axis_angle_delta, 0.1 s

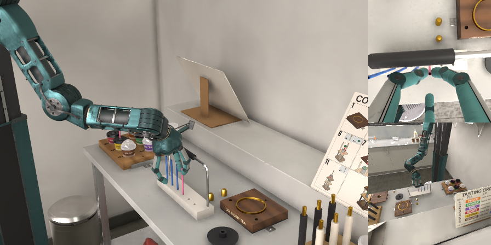R 459 282 119, 15 30 -94, 57 -81 -17, 36, tips 0 -11 153, 10 6 153, -48 28 152. Base. Camera 1189 -642 736, -57 74 -36, 80 60 -3

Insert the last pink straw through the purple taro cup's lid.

position: 0.0 0.0 0.0; gripper: 2.0; thumb: 0.0 0.5 -0.1; index: -0.3 -0.2 -0.1; middle: 0.0 0.0 0.0
base: 0.0 0.0 0.0
